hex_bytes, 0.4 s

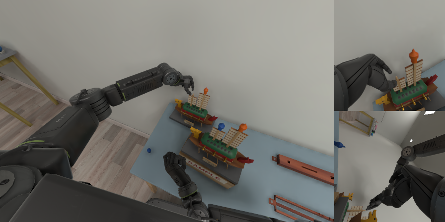R 36 524 198, 17 13 98, -88 -42 21, 10, tips 15 23 91, 15 56 92, 5 36 62, -9 34 55, -18 33 50. L 124 490 509, 41 90 -15, -47 7 -88, 11, tips 13 -23 104, 13 -56 105, 5 -37 58, -8 -35 52, -18 -34 46. Base. Head 15 52. Camera 714, 0 79 61, 100 0 0

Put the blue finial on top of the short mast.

80E792766777845834DE780080080080080080080080080080080080080080080081A7FC77F800800800DA58008008008008008008017FE81580080C81A8007FE815800800800800800
